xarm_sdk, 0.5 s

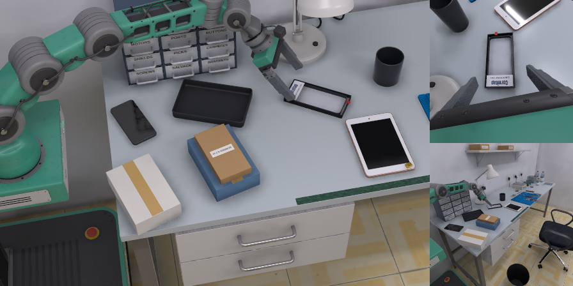R 818 110 62, 53 -25 -81, -41 -91 1, 110. Camera 435 -1204 1474, 7 63 -78, 98 -18 -5
arm.set_servo_cartesian([817.7, 110.0, 61.7, 179.3, -36.0, -23.7])
arm.set_gripper_position(849)

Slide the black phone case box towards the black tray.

arm.set_servo_cartesian([822.5, 113.0, 55.2, 179.9, -35.8, -22.8])
